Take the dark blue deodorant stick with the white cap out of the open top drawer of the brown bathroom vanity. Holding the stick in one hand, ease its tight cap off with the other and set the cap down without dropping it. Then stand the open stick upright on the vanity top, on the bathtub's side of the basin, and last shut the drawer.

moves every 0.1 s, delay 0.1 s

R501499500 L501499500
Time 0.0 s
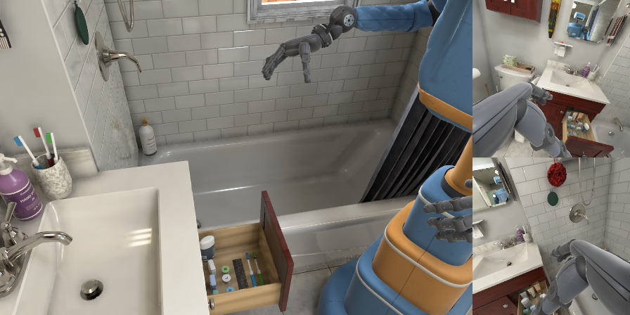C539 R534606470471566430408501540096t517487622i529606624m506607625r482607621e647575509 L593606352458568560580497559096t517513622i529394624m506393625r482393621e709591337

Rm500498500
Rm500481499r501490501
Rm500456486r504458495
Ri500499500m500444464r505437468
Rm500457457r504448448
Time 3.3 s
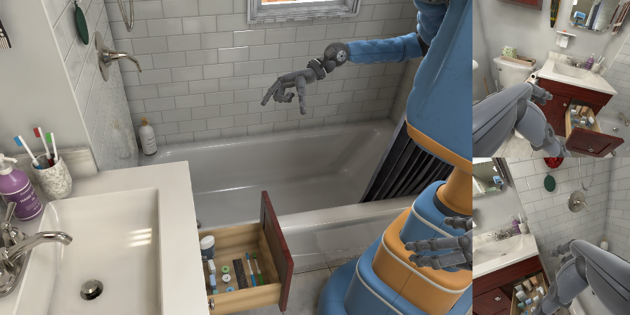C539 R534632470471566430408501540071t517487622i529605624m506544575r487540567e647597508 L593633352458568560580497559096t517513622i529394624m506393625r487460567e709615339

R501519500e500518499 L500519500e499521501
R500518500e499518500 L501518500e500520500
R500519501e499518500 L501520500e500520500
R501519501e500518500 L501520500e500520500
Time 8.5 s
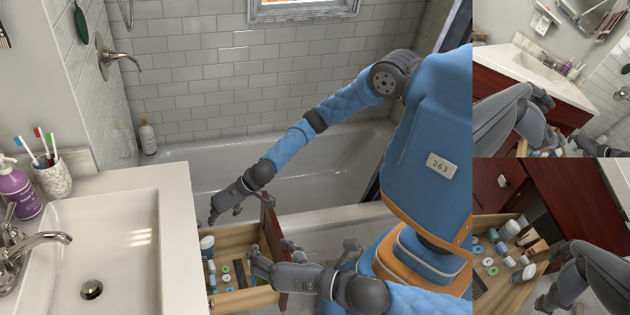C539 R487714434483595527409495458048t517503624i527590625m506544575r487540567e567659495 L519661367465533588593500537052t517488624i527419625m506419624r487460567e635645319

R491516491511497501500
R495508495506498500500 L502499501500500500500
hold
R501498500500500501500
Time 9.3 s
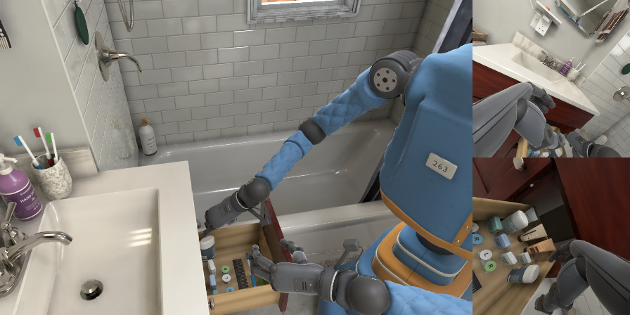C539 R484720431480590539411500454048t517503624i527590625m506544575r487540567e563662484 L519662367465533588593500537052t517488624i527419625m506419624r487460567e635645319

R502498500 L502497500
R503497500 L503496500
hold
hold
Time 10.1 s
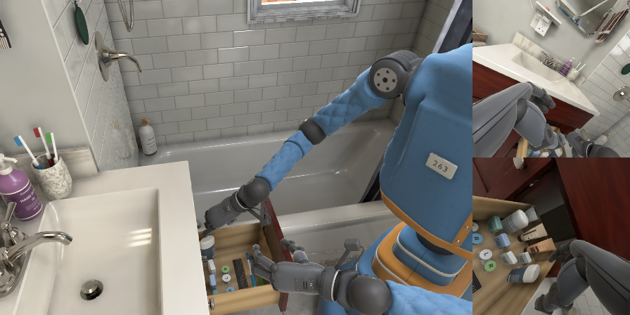C539 R483722431480590539411500454048t517503624i527590625m506544575r487540567e563662484 L520661367465533588593500537052t517488624i527419625m506419624r487460567e635645319

R489517500
R489518501
R490517501500499500500
R492514501
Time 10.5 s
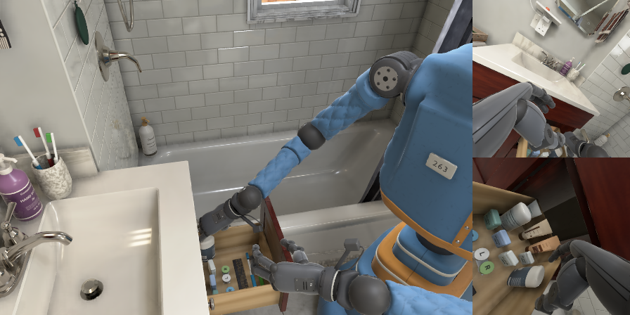C539 R478730432480590539411500454048t517503624i527590625m506544575r487540567e561664479 L519661367465533588593500537052t517488624i527419625m506419624r487460567e635645319

R495511502t500502500i500496500
R497510502t500504500
R499510502t499500500i500498500
R499510502t500504500i500495500m500500499r500500499
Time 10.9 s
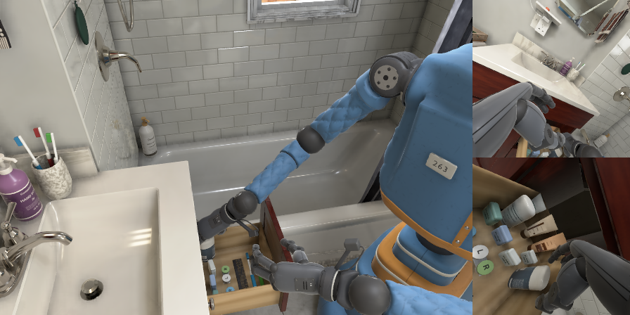C539 R475736432480590539411500454044t517505624i527586625m506544575r487540567e560664475 L520661367465533588593500537052t517488624i527419625m506419624r487460567e635645319

R498508502t500501500i500499500m500500499r500501500
R499504501i500497500r500500499
Rt500501500i500502500m500500501r500500501
Rm500500501
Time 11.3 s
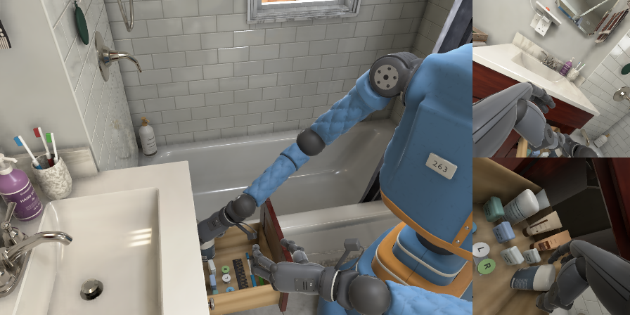C539 R474740433480590539411500454041t517506624i527584625m506544574r487541566e560665473 L519661367465533588593500537052t517488624i527419625m506419624r487460567e635645319

Ri500497500
Rt500503500i499494500
hold
Rt500503500i500495500
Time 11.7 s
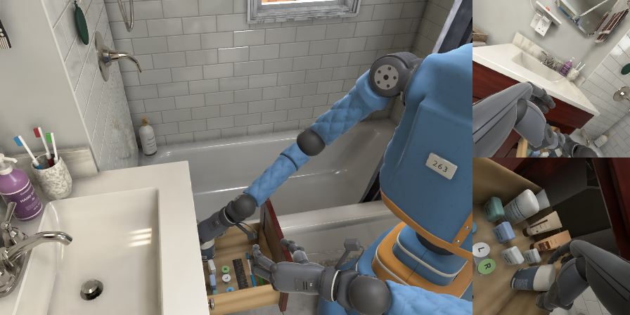C539 R474740433480590539411500454038t517508624i527581625m506544575r487540567e560665473 L520661367465533588593500537052t517488624i527419625m506419624r487460567e635645319

Rt500502500i500495500
Rt500502500
Rt500503500i500495500
Rt500503500i500501500
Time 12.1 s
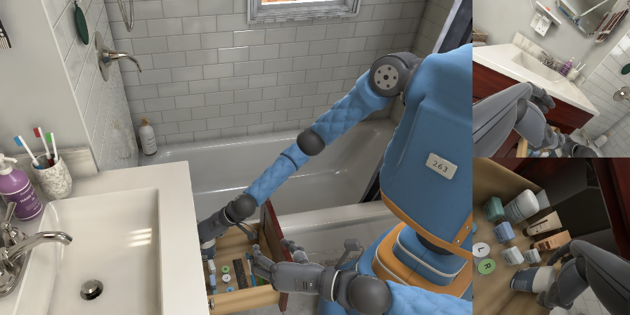C539 R474740433480590539411500454033t517511624i526577625m506544575r487540567e560665473 L520661367465533588593500537052t517488624i527419625m506419624r487460567e635645319

Rt500502500i500498500m500500499r500500499
Rt500506499i499494499m500500497r500500497
Ri499491499
Rt500507500i499490499m500500497r500500497
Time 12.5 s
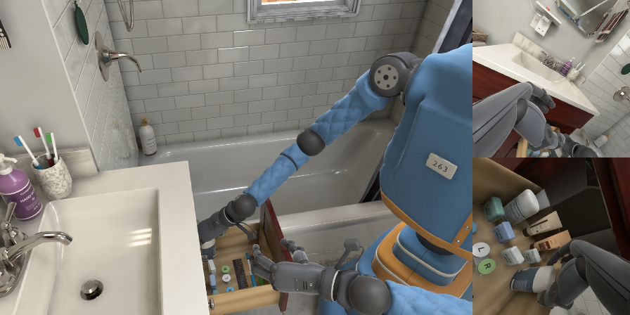C539 R474740433480590539411500454031t517512623i526576625m506544573r487540565e560665473 L519661367465533588593500537052t517488624i527419625m506419624r487460567e635645319

Rt501508500m500500497r500500497
Rt501509500m500500497r500500497
Rm500500497r500500497
R501497500m500500497r500500497
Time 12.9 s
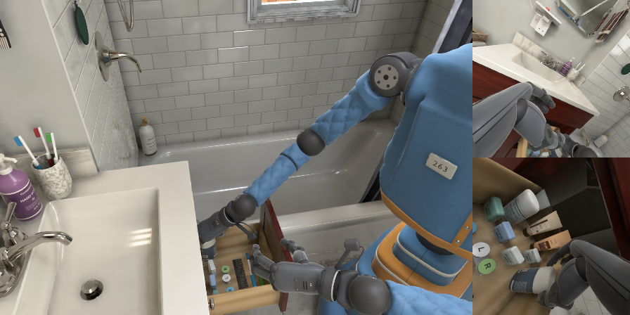C539 R474740433480590539411500454031t516512624i526574625m506544570r487540562e560665473 L520661367465533588593500537052t517488624i527419625m506419624r487460567e635645319

R504490500
R507481499m500500497r500501497
R511474499e500495515
R514468498t502509499m500500497
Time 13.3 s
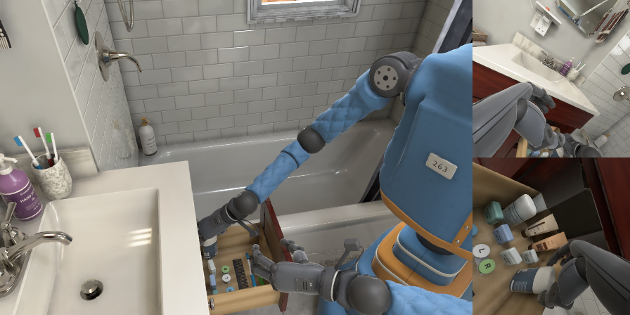C539 R476735433480590539411500454031t516512624i526575625m506544566r487541558e561664476 L519661367465533588593500537052t517488624i527419625m506419624r487460567e635645319

R518462497r500501499
R522457497500499500500
R521453498500494500500
R518452497500490499500
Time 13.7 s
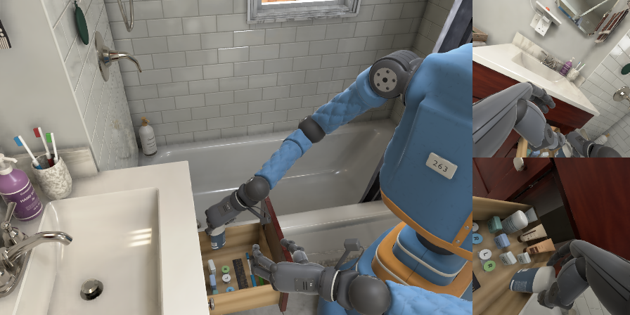C539 R484718431479590538412500452031t517512623i526575625m506544564r487542557e563661486 L520661367465533588593500537052t517488624i527419625m506419624r487460567e635645319

R515453494500487499500
R513457491501485500500
R512460487501484500500
R512462484500483500500e484477511
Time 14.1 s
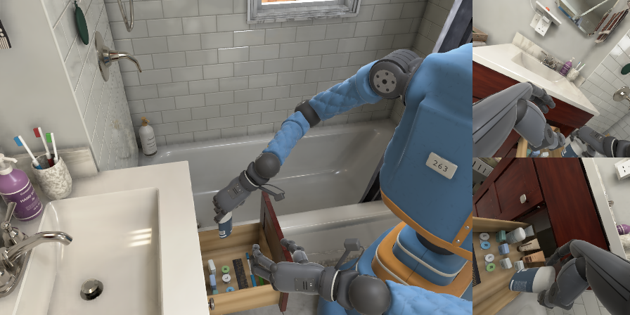C539 R490699428471590534425500434031t517512623i526575625m506544564r487542557e560653496 L520661367465533588593500537052t517488624i527419625m506419624r487460567e635645319

R512464482500483500500
R512467481500483499500
R512469480500483499500
R511469480500483500500
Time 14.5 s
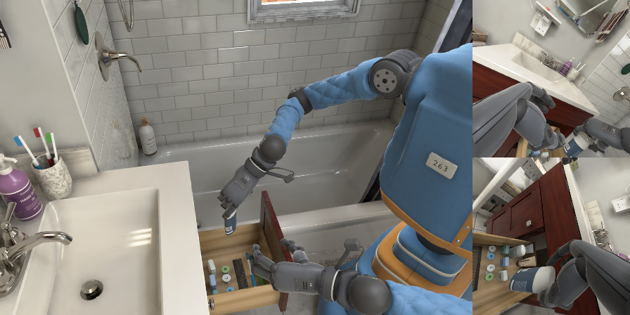C539 R495684420464590525445501417031t517512623i526575625m506544564r487542557e554644501 L520661367465533588593500537052t517488624i527419625m506419624r487460567e635645319

R511469481499483500500
R512469481499483500500
R512469481500483500500
R511469480500483500500
